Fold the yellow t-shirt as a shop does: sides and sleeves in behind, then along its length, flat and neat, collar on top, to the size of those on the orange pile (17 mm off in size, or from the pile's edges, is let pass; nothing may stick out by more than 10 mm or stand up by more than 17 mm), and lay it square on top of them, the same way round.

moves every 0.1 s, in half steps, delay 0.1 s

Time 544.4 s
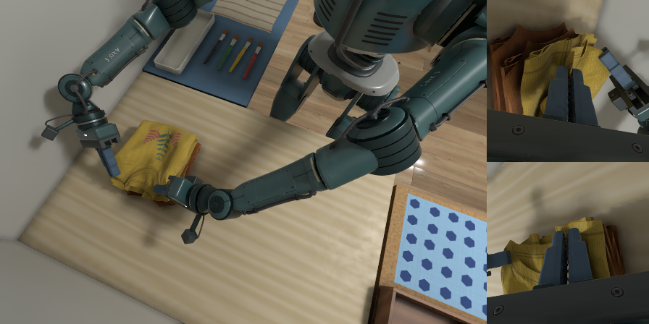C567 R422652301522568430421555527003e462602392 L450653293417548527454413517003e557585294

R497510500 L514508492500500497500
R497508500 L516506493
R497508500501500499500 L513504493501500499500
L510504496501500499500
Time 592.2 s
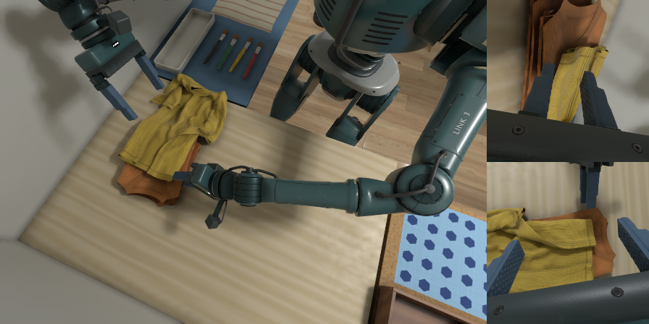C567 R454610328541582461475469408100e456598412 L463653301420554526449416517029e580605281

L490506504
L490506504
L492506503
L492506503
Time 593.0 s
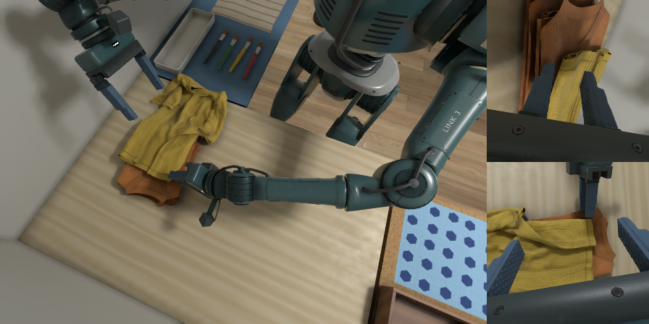C567 R454610328541582461475469408100e456598412 L459656302420554526449416517029e576608285

L500500500
hold
hold
hold
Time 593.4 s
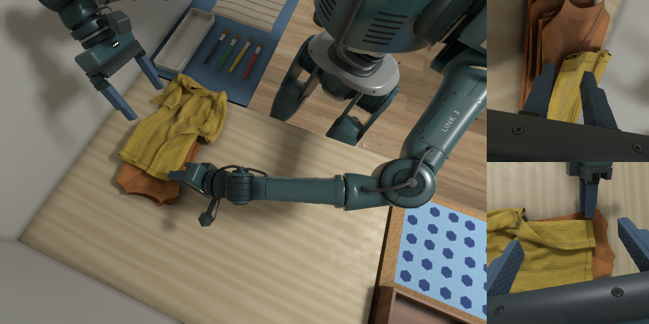C567 R454610328541582461475469408100e456598412 L459656302420554526449416517029e576608285

L500500500
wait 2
L499502501499502499500
L496502501500502497500
L493502504
L490504504
L489504506
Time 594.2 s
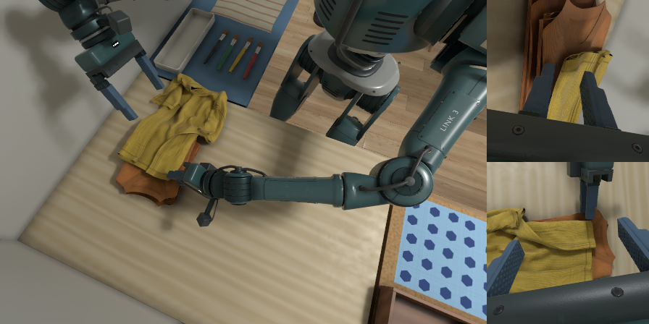C567 R454610328541582461475469408100e456598412 L459656302421555527448417518029e575608286

L501500499
L506502500
hold
L500500500
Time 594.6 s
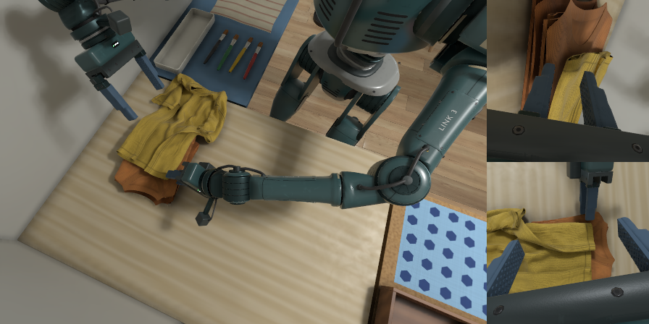C567 R454610328541582461475469408100e456598412 L458657303421555527448417518029e574608286

hold
hold
hold
L500496500496500496503
L497490500493500490504
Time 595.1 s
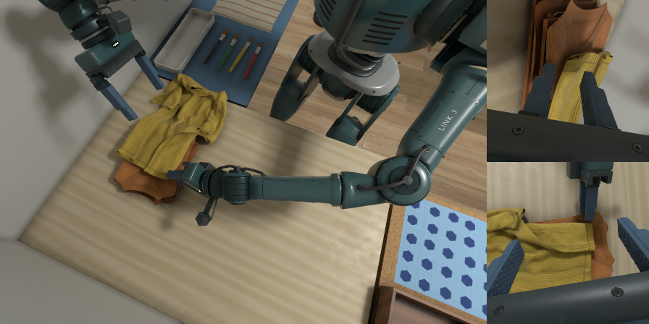C567 R454610328541582461475469408100e456598412 L458657303421555527447417518029e574608286

L496482501487502484500
L497480500486502480500
L497484500483502477500
L496492499482502479500
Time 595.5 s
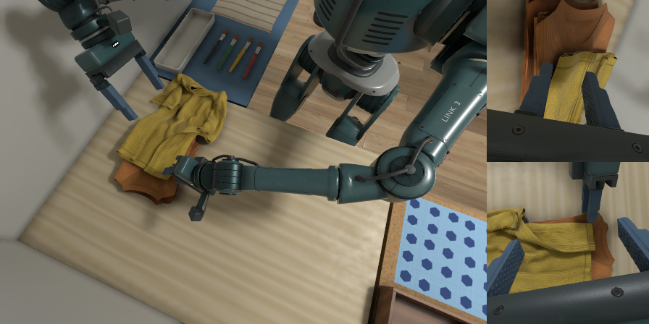C567 R454610328541582461475469408100e456598412 L458653303428565523440424524033e570600286

L493494501480504480500
L493496501479504482503
L492498503477504483500
L492498503479506484500
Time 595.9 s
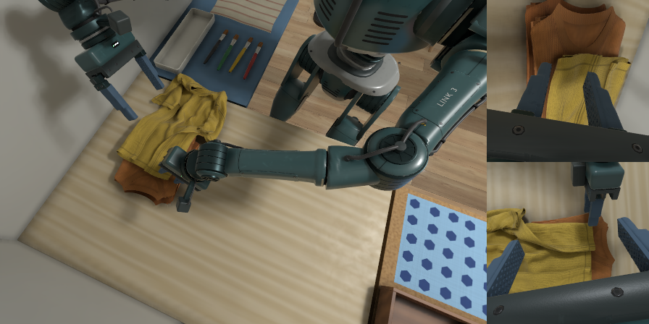C567 R454610328541582461475469408100e456598412 L456652303440579513429440538036e563592290

L493500504480506483500
L493500504479506482500
L493502504477506483500
L493502501479506484500
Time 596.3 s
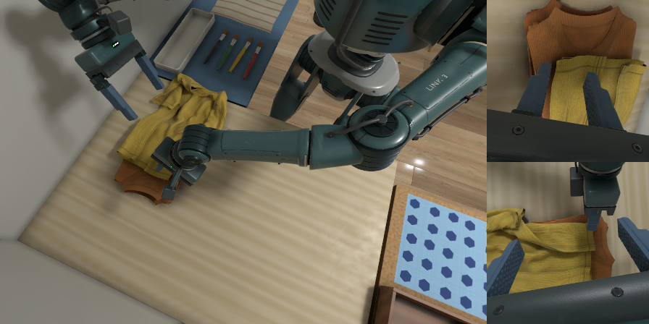C567 R454610328541582461475469408100e456598412 L455652304451587502425456549036e556588297

L493504501479506484500
L494508503479508484500
L494510503479508487500
L496510501483506489500
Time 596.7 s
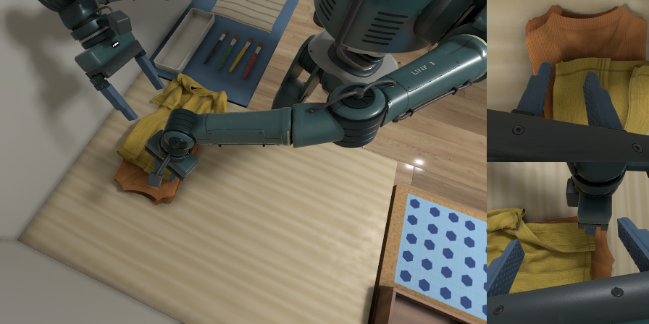C567 R454610328541582461475469408100e456598412 L453654304461592491423473559036e549587307

L496508501487504493500
L499504501493504496500
L500502500496502499500
hold
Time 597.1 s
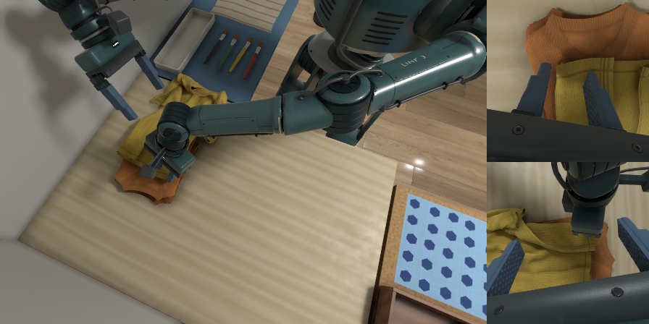C567 R454610328541582461475469408100e456598412 L453655305465592485424482563036e545589314

hold
L499500501
hold
hold
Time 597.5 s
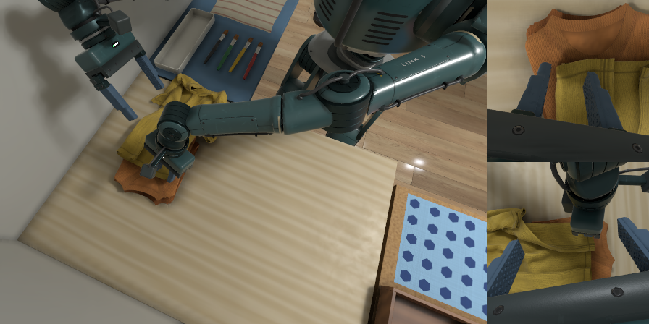C567 R454610328541582461475469408100e456598412 L453655305465592484424482563036e545589314

hold
L500504500
L500508500
L500510500
L500510500
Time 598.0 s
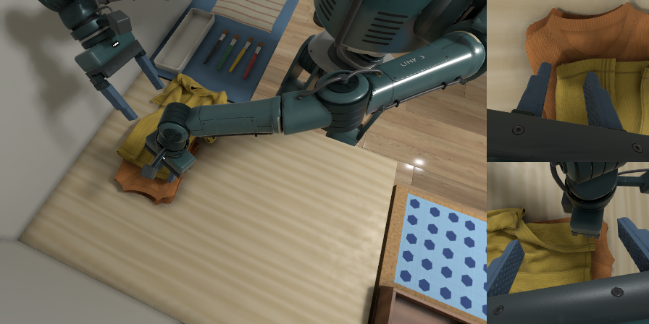C567 R454610328541582461475469408100e456598412 L453656305465592484424482563036e545589315

L500510500
L500508500500500497500
L500508500
L499508501500500500500
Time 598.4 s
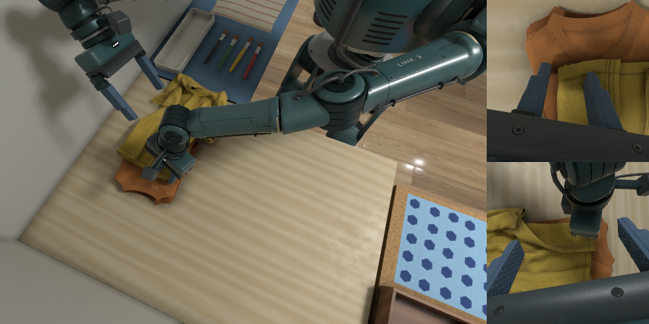C567 R454610328541582461475469408100e456598412 L453658305466593484424483563036e545591317

L500510500
L500508500
L500506500
hold
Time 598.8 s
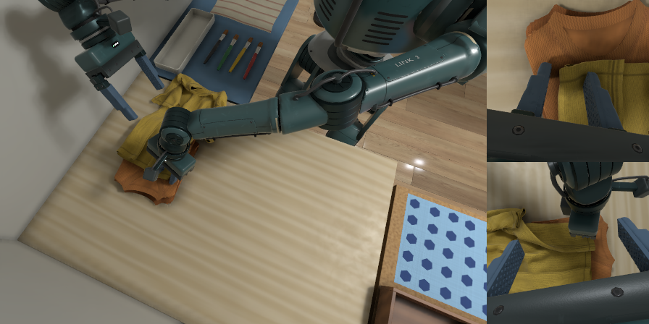C567 R454610328541582461475469408100e456598412 L453660305466593484424483563036e544592318

hold
L499502501500500500496e503512503
L499502501500500500492e503518503
L500502503e503518503
